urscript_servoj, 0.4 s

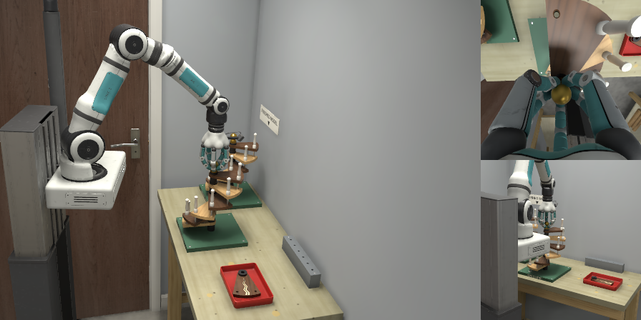R joints -27 20 110 0 49 162, 498 229 281, 0 0 -100, -70 -72 0, 16, tips 0 -15 144, 16 -5 144, 10 13 144, -10 13 144, -15 -5 144. Torso joints 799. Base. Camera 409 -1472 1017, 10 92 -38, 99 -8 7
servoj([-0.4771, 0.3523, 1.9231, 0.0034, 0.8627, 2.8194])
rq_move(228)
set_thumb([0.000, -0.015, 0.144])
set_index([0.016, -0.005, 0.144])
set_middle([0.010, 0.013, 0.144])
set_ring([-0.010, 0.013, 0.144])
set_little([-0.015, -0.005, 0.144])
set_torso([0.799])
set_base([0.000, 0.000, 0.0000])

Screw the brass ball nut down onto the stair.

servoj([-0.4765, 0.3511, 1.9197, 0.0027, 0.8685, 2.9066])
rq_move(253)
set_thumb([0.000, 0.007, 0.127])
set_index([-0.018, 0.006, 0.115])
set_middle([-0.011, -0.014, 0.115])
set_ring([0.012, -0.014, 0.116])
set_little([0.017, 0.007, 0.116])
set_base([0.000, 0.000, 0.0002])
